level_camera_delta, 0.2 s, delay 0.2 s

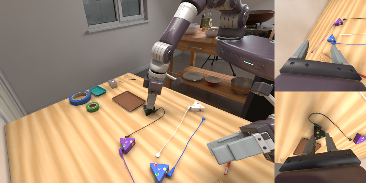R 29 372 511, -22 97 -2, -6 -3 -100, 36. L 151 282 198, -91 41 -3, 28 68 68, 74. Camera 428, -4 52 86, 100 7 0

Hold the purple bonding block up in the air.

R491483515493457522500 L473507517496496484500
